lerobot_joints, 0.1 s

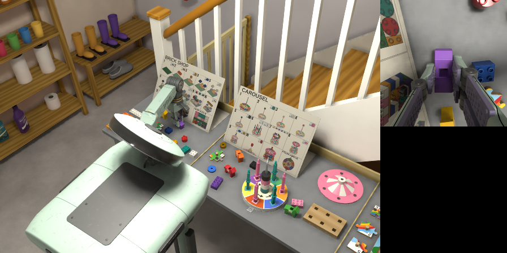R joints -62 97 89 54 85 95 111, 773 385 42, 0 0 -100, -98 22 0, 23. Torso joints 572. Base. Camera -459 -635 1448, 59 45 -67, 56 -82 -6
{"j1.pos": -62.5, "j2.pos": 96.9, "j3.pos": 88.9, "j4.pos": 54.3, "j5.pos": 85.1, "j6.pos": 94.9, "j7.pos": 110.6, "grip.pos": 19, "t1.pos": 571.5, "forward.pos": 0.0, "left.pos": 0.0, "turn_left.pos": 0.0}

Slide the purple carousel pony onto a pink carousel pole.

{"j1.pos": -62.4, "j2.pos": 97.1, "j3.pos": 88.8, "j4.pos": 54.2, "j5.pos": 85.0, "j6.pos": 95.1, "j7.pos": 110.6, "grip.pos": 11, "t1.pos": 571.6, "forward.pos": 0.0, "left.pos": 0.0, "turn_left.pos": 0.0}
